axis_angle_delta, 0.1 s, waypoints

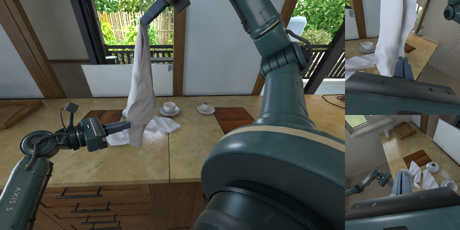R 448 -351 547, 68 43 -59, 53 -85 -1, 2. L 443 -218 254, -18 -97 -15, -98 18 1, 2. Head -47 34. Camera 90 -65 528, 56 -61 -55, -73 -68 0

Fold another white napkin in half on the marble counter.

right position: -3.6 -4.2 -0.7; rotation: -0.10 0.37 -0.92 2.1; gripper: 0.0
left position: -1.1 1.1 2.5; rotation: 0.91 -0.13 0.38 10.7; gripper: 0.0
